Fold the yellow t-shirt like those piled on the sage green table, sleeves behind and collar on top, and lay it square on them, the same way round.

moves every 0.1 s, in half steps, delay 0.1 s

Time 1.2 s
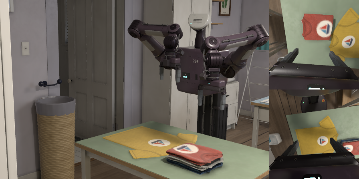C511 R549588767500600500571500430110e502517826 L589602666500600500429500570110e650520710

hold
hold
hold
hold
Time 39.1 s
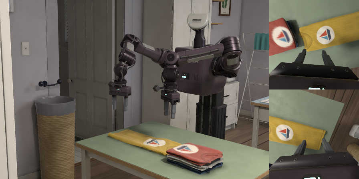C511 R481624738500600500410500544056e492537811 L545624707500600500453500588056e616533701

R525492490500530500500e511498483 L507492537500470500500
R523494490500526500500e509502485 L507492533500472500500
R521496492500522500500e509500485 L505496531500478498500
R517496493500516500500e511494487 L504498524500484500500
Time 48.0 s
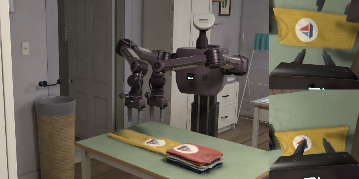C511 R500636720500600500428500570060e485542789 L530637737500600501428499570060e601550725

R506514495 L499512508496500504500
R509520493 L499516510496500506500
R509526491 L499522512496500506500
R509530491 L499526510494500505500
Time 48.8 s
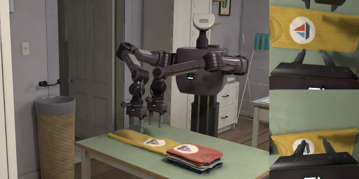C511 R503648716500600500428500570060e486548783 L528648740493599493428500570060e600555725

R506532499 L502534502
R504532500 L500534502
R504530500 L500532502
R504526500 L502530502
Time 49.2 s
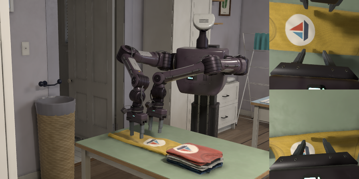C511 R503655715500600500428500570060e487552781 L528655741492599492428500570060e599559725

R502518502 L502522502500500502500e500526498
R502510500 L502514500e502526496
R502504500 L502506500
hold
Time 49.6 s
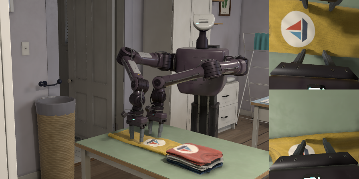C511 R503659715500600500428500570060e487554780 L528660741491599492428500570060e599564725

hold
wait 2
L504498500
R506498500
L504498498
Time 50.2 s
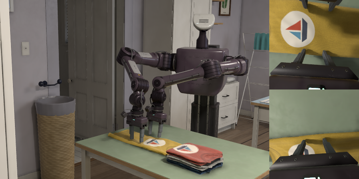C511 R503659715500600500428500570060e487554780 L528660741491599492428500570060e599564725

R504498500
hold
hold
hold
R502502502 L502502502
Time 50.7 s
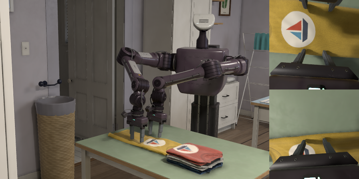C511 R503659715500600500428500570060e487554779 L528660740491599492428500570060e599564725

R502504502 L502504502
R502506500 L502506500
R502506500 L502506500
R502506502 L504506502
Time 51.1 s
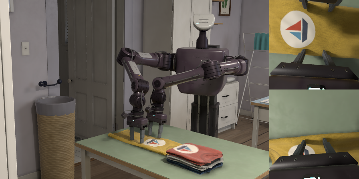C511 R503660715500600500428500570060e487555779 L528661740491599492428500570060e599565725

R502504502 L504504502
R502504502 L502504500
R504506500 L502504500
R504506500 L502506500
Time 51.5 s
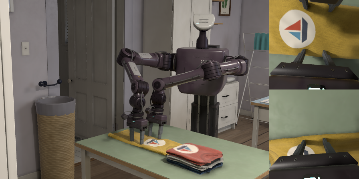C511 R503662715500600500428500570060e487556779 L528663740491599492428500570060e599566725

R502506500 L502504500
R502506502 L502504500
R502506502 L502504500
R502506502 L502504500
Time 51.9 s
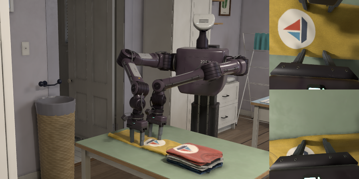C511 R504664715500600500428500570060e488557778 L528664740491599492428500570060e599567725

R502506502 L502504500
R502508502
R502510502
hold
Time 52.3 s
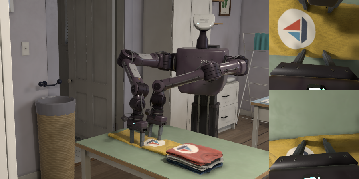C511 R504665715500600499428501570060e488558778 L528664740491599491428500570060e598567725

hold
R502508502502500500492 L502504500500500500492
hold
R502506502
hold
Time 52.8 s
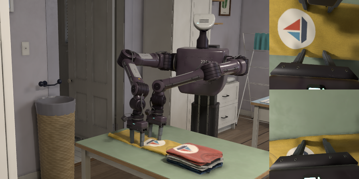C511 R504665715500600499428501570060e488558778 L528664740491599491428500570060e598567726

L502504500500500500492
R502506504502500500492
L502504500500500500492
R502506504502500500492
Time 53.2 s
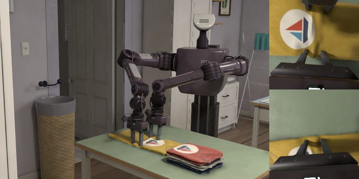C511 R504665714500600499428501570044e488558778 L527665740492599491428500569046e598567726

L502504502500500500492
R502508504502500500492
L504506500500500500492
R500506506500500500492
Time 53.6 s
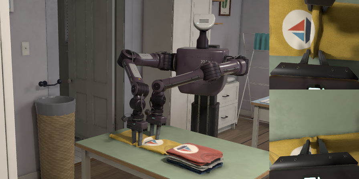C511 R504665714500600500428500570029e488558778 L527665740492599491428500569031e598567726

L504504500500500500492
R502508504502500500492
L502506500500500500493
R502506504502500500494
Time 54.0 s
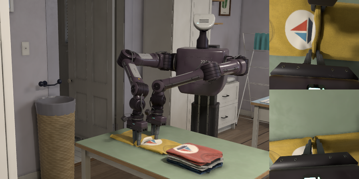C511 R504665715500600499428501570015e488558778 L527665740492599491428500569016e598567726

L502506500502500500497
R502506504500500500496
R502508504
L502504502
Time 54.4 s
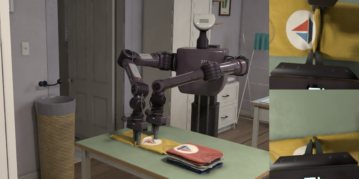C511 R504665715500600499428501570009e488558778 L527665740492599491428500569007e598567726

R502506504 L502506502500500500497
R502506504502500500497
R502506504502500500497
R502506504502498500497
R502506502500498500497 L504504502
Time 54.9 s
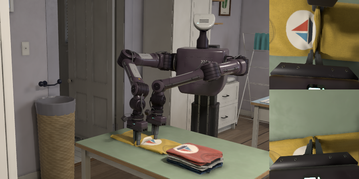C511 R504665715500600500428500570009e488558778 L527665740492599491428500569007e598567726

R502506502500500500497
R502506504502500500497
R502506504502500500497 L502506502
R502506504500500500497
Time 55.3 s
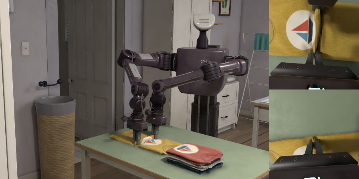C511 R504665715500600500428500570009e488558778 L527665740492599491428500569007e598567726

R502506504500500500497
R502506504502500500497
R502508502502500500497
hold
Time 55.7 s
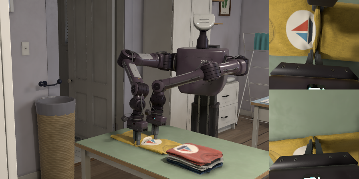C511 R504665715500600500428500570009e488558778 L527665740492599491428500569007e598567726

R502506504
hold
R502506504500498500497
hold
R502506504502500500497
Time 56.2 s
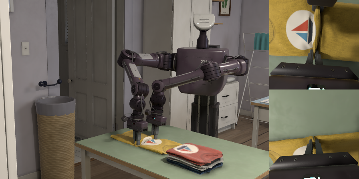C511 R504665715500600499428500569009e488558778 L527665740492599491428500569007e598567726

R502506504502500500497
hold
R502504502 L504502502
R502500502 L504498500
R502494502500500500497 L504492500500500502500e504504494
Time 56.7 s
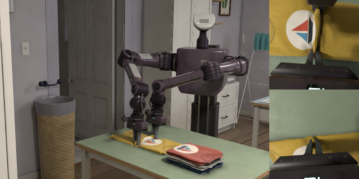C511 R504665715500600500428500570009e488558778 L527664740492599491428500569007e598567726

R502486502500500500497 L504484500e504500494
R504478500500500500497 L506478500e504496494
R506470500498500500497 L506472500
R506466500498498500497 L506468499498500500500
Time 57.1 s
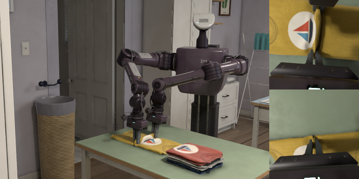C511 R504662715500600500428500570008e488556778 L528662740491599491428500570007e600567724

R506462499500498500497 L506462497498500502500
R508460497500500498497 L508458497
R508456495498500498497 L508456495
R509454493496500498497 L509454493498500500500
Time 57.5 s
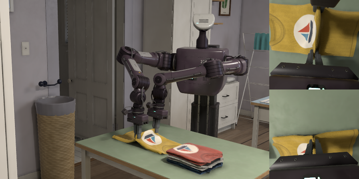C511 R505654714501600499428501569008e487553780 L529654739490599490428500570007e602563723

R508454495496500496497 L510454495498500498500e504468500
R511452493496500496497 L513454493498500498500e504460502
R513454489496498496497 L513454491498500498500e506460502
R513454489496498496497 L513454487498500498500e508454505
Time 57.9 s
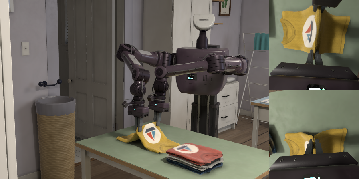C511 R506644712504600496428505570008e486549783 L530644737491599489428501570007e604556722

R513454487494500496497 L515456487498500498500e509450507
R515454485495500494497 L515456487498500498500e509450509
R515456487495500494497 L515454487498500498500e511456507
R515454485494500496497 L515454485498500498500
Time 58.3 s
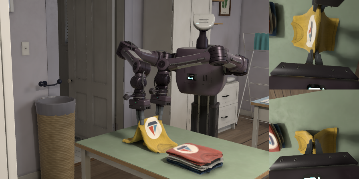C511 R509635709508599493428510569008e486545784 L533634734493599488428503570007e606545723

R517456485496500496497 L517456483498498498500e514470503
R517456483496500496497 L517458483498500498500e515462509
R518456481494500496497 L517458483498500498500e515460511
R517458483494498496497 L517458483496500498500e515464509
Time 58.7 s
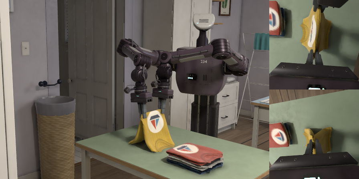C511 R512625705511599489429515569008e487542785 L536625730494599487428505569007e610536724

R517458483494498496497 L519458484e515462513
R520460482495500494497 L520460482498500498500e515464513
R520460482495500494500 L520460480498500498500
R520460480494500496497 L520460480498500496500e513476509
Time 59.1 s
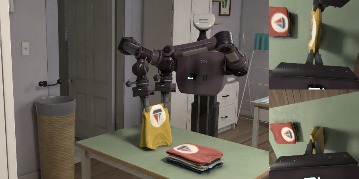C511 R515616701515598486429521568008e489539784 L539616726495599485428507569007e614528727

R522460478494500496500 L520462480498500496500e515468517
R522460478494500496500 L522460478496498498500e517468517
R522462478494500496500 L524460476496498498500e517476511
R522464478497500494497 L522464476e515482507
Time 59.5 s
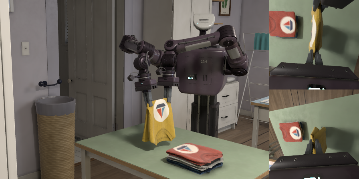C511 R519608696519597482430526567008e491537783 L543607721497599483428510569007e618521729

R522466476496500496500 L520468476498500498500e513482509
R520470478494500496500 L520470478498500498500e511478515
R518474481494500496500 L520474482496500498500e511478517
R515476485 L515476485e507484513
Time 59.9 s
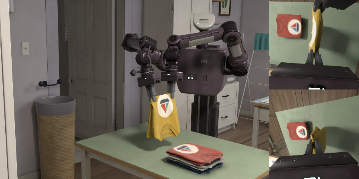C511 R523600691522595479431531566008e494535780 L547600716499598482428512569007e622516732

R515480489496500498500 L513480489
R513484489 L513486489
R509490493498500498500 L511490491
R506494497 L506492495498500498500
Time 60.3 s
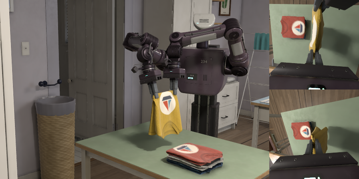C511 R526596688524594477432533565008e497533778 L550596713499598481428513569007e624513733

R504496500 L504496500
hold
L504498502500500500500
hold
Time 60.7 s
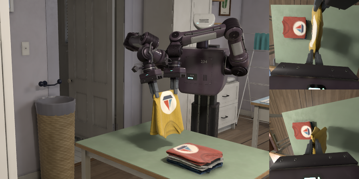C511 R526596687525594476432534565008e497533778 L550595712500598480429514569007e624513734

hold
hold
hold
hold
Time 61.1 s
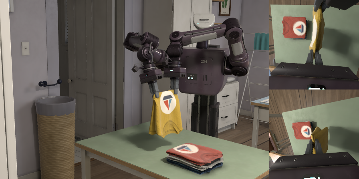C511 R526596687525594476432534565008e497533778 L550595712500598480429514569007e624513734

hold
hold
hold
hold
